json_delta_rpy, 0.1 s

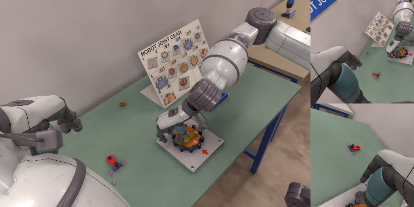R 684 194 86, 0 0 -100, 91 41 0, 14, tips 21 34 153, 23 82 155, 8 54 92. L 668 559 480, 0 1 -100, -61 79 0, 119, tips 21 14 152, 30 -130 154, 6 -130 154. Base. Camera 380 644 820, 45 -56 -70, -83 -55 -9

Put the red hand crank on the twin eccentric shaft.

{"right": {"position": {"x": 18.1, "y": 20.4, "z": -0.5}, "rotation": {"roll": 0.1, "pitch": 0.0, "yaw": 2.5}}}
